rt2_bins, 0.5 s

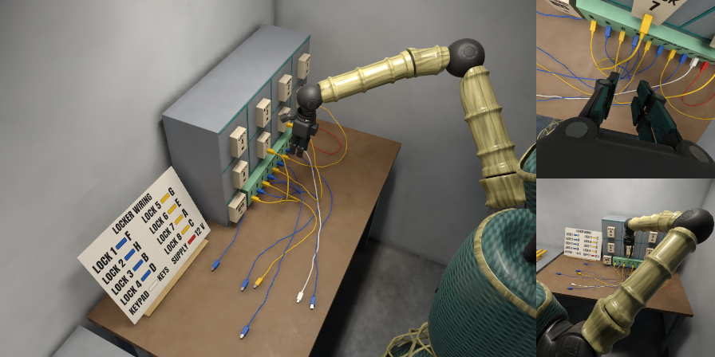R 790 -242 258, 12 0 -99, 7 -100 1, 32. Base. Camera 295 818 1265, 36 -61 -71, -86 -51 0

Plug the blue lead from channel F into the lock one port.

0 74 201 112 111 132 144 182 128 128 128
